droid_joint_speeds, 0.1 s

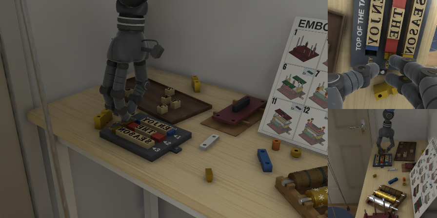R joints 78 23 -119 101 -58 -8 5, 578 -44 51, -16 5 -99, -93 32 17, 12, tips 0 -17 176, 15 20 183, -15 15 178. Torso joints 894. Base. Camera -155 -378 423, 86 28 -43, 31 -95 -2

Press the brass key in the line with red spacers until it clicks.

[0.12, 0.15, -0.11, 0.27, 0.07, -0.08, -0.09, 0.92, 0.000, 0.000, 0.000, 0.000, -0.040, -0.035, 0.000, 0.000, 0.000, -0.001, 0.000, 0.000, 0.00]
